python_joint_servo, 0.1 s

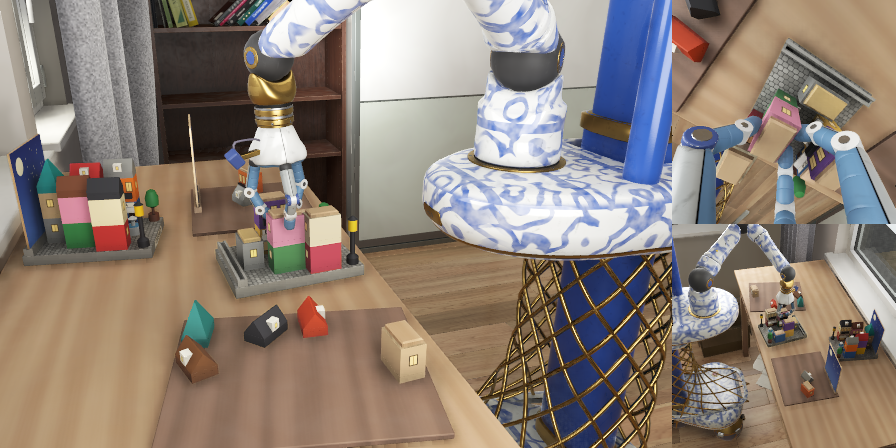R joints -44 58 -68 117 66 61 24, 454 -45 109, -4 2 -100, 10 -99 -2, 31, tips 0 -35 146, 15 10 144, -14 10 145. Torso joints 530. Base. Camera 617 835 447, -26 -89 -37, -96 28 -1
arm.servo_j([-0.769, 1.012, -1.190, 2.045, 1.153, 1.057, 0.426])
arm.gripper.move(0.031)
arm.move_thumb(0.000, -0.035, 0.146)
arm.move_index(0.015, 0.010, 0.144)
arm.move_middle(-0.014, 0.010, 0.145)
torso.move(0.530)
base.move(0.000, 0.000, 0.000)

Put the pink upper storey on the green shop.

arm.servo_j([-0.767, 1.017, -1.184, 2.045, 1.157, 1.052, 0.425])
arm.gripper.move(0.025)
arm.move_thumb(0.000, -0.034, 0.143)
arm.move_index(0.019, 0.009, 0.143)
arm.move_middle(-0.018, 0.009, 0.144)
